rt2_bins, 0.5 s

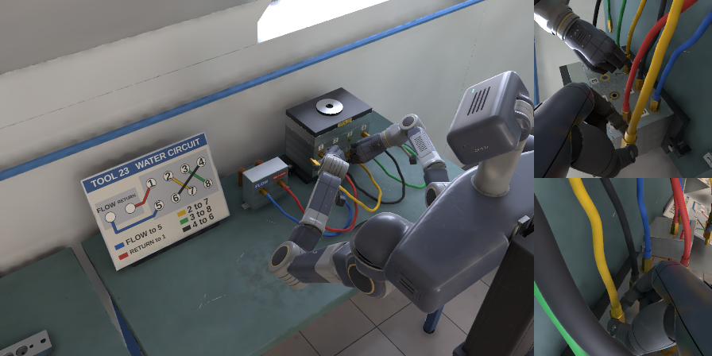R 664 -298 56, 75 1 -66, -11 99 -11, 1, tips 18 36 123, 16 61 125, 7 45 62, -10 43 55, -22 42 51. L 614 -98 149, 81 8 -58, -1 99 12, 4, tips 16 -33 124, 17 -60 126, 7 -45 62, -10 -43 55, -22 -42 51. Base. Camera -327 757 1220, 61 -43 -67, -57 -82 0

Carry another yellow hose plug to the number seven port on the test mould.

0 123 129 127 128 128 128 255 128 100 142 122 158 145 128 128 128 128 128 128 128 128 128 128 128 128 128 128 128 255 128 128 128 128 128 128 128 128 128 128 128 128 128 128 128 128 128 128
